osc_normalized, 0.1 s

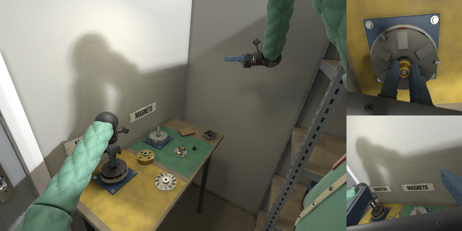R 663 -411 517, 80 59 -7, 58 -80 -14, 110. L 819 205 88, 0 0 -100, -100 10 0, 16. Base. Camera 232 433 624, 62 -64 -44, -70 -71 4

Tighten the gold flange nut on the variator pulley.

[0.000, 0.000, 0.000, 0.000, 0.000, 0.000, -1.00, 0.000, 0.000, 0.000, 0.000, 0.000, 0.000, 1.00, 0.000, 0.000, 0.000]
